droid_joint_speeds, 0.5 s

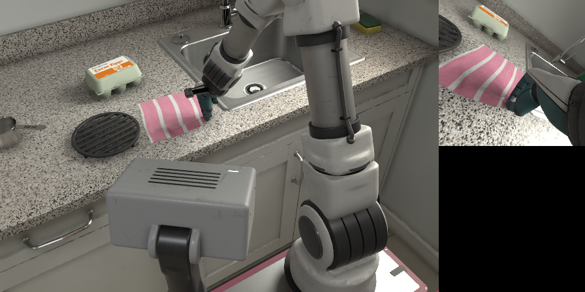R joints 9 18 9 129 -113 9 120, 795 -112 928, 0 0 -100, 98 -18 0, 0, tips 16 39 123, 17 53 123, 7 45 63, -10 43 56. Camera -6 271 1625, 65 -34 -68, -49 -87 -4

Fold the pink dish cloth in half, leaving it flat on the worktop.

[0.57, 0.04, 0.65, -0.28, 2.07, 0.32, -2.16, 1.00, 0.002, 0.000, 0.000, 0.000, 0.000, 0.000, 0.000, 0.000, 0.000, 0.000, 0.000, 0.000]
